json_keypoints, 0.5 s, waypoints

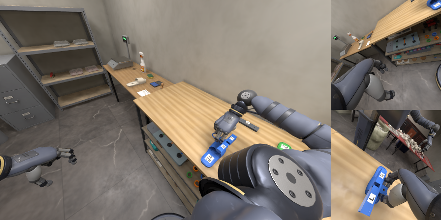R 207 -479 76, 0 0 -100, 3 100 0, 24, tips 14 26 124, 23 65 125, 6 65 125, -10 42 56, -22 42 51. L 467 137 132, -1 0 -100, -50 87 0, 61, tips 15 -9 124, 24 -84 125, 6 -85 125, -10 -40 66, -22 -39 60. Base. Head -38 40. Camera 120 -52 541, 60 -47 -64, -61 -79 0
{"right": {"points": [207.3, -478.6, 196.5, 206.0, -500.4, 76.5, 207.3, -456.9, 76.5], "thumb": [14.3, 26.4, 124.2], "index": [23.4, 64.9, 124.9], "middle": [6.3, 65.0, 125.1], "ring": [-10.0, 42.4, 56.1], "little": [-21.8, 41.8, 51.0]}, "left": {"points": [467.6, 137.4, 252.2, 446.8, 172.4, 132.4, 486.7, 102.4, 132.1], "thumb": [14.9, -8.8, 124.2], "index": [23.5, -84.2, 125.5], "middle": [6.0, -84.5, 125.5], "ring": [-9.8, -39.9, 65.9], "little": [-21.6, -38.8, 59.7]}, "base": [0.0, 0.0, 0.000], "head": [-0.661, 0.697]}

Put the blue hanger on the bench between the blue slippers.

{"right": {"points": [203.9, -478.3, 197.0, 203.0, -493.0, 77.1, 204.2, -464.0, 77.0], "thumb": [15.3, 37.8, 121.5], "index": [22.7, 59.4, 123.4], "middle": [5.8, 59.4, 123.1], "ring": [-10.3, 41.8, 56.2], "little": [-21.4, 41.8, 50.9]}, "left": {"points": [464.9, 137.8, 252.9, 444.5, 172.9, 133.1, 484.4, 103.0, 132.8], "thumb": [13.5, -10.0, 124.3], "index": [24.0, -83.7, 125.3], "middle": [5.8, -85.2, 125.4], "ring": [-9.9, -39.9, 66.0], "little": [-21.0, -39.6, 58.4]}, "base": [1.7, 0.0, -0.068], "head": [-0.648, 0.697]}
